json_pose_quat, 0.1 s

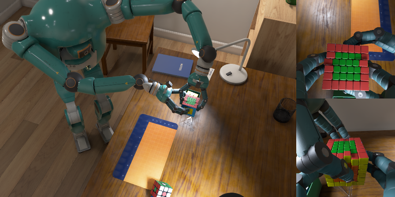R 613 358 140, 68 68 -28, 71 -70 1, 60, tips 0 -40 145, 12 37 147, -12 37 147. L 622 368 146, 30 -41 -86, -71 -70 8, 59, tips 0 39 145, 12 -37 146, -12 -38 147. Camera 1262 -156 1136, -58 28 -76, 43 90 1
{"right": {"position": [0.613, 0.358, 0.140], "rotation": [0.227, -0.736, -0.312, -0.557], "gripper": 0.060, "thumb": [0.000, -0.040, 0.145], "index": [0.012, 0.037, 0.147], "middle": [-0.012, 0.037, 0.147]}, "left": {"position": [0.622, 0.368, 0.146], "rotation": [0.137, 0.895, -0.361, 0.223], "gripper": 0.059, "thumb": [0.000, 0.039, 0.145], "index": [0.012, -0.037, 0.146], "middle": [-0.012, -0.038, 0.147]}}

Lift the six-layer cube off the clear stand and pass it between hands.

{"right": {"gripper": 0.045, "thumb": [0.000, -0.029, 0.144], "index": [0.012, 0.029, 0.146], "middle": [-0.012, 0.029, 0.146]}, "left": {"position": [0.621, 0.369, 0.148], "rotation": [0.137, 0.895, -0.362, 0.223], "gripper": 0.046, "thumb": [0.000, 0.040, 0.145], "index": [0.012, -0.037, 0.147], "middle": [-0.012, -0.037, 0.147]}}
